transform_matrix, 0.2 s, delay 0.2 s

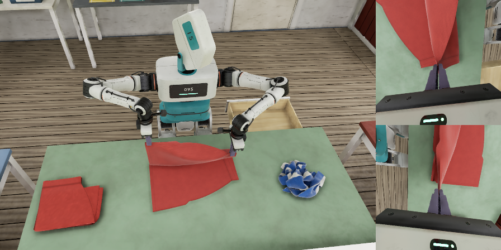R 395 -224 1029, -2 0 -100, 100 0 -2, 3. L 437 202 935, -6 0 -100, -100 -1 6, 5. Base. Camera 1251 -136 2125, -65 8 -75, 11 99 1
right matrix: 0.000 1.000 -0.020 0.395 1.000 0.000 -0.004 -0.224 -0.004 -0.020 -1.000 1.029; gripper: 0.003
left matrix: 0.005 -0.998 -0.058 0.437 -1.000 -0.005 0.002 0.202 -0.002 0.058 -0.998 0.935; gripper: 0.005
base: 0.000 0.000 0.000

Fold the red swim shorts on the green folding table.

right matrix: -0.010 1.000 -0.002 0.454 1.000 0.010 0.000 -0.220 0.000 -0.002 -1.000 1.013; gripper: 0.000
left matrix: 0.029 -0.989 -0.146 0.450 -1.000 -0.030 0.004 0.206 -0.008 0.145 -0.989 0.920; gripper: 0.000
